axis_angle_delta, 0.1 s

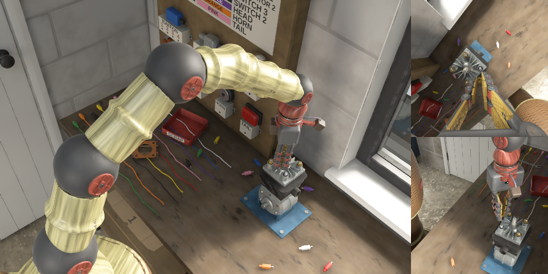R 565 -356 289, 1 0 -100, -97 -26 -1, 12. Base. Camera -320 -410 1306, 65 21 -73, 32 -95 2

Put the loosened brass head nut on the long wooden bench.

position: 0.0 5.1 -1.4; rotation: 0.01 0.02 -1.00 20.2; gripper: 0.7
base: 0.0 0.0 0.0
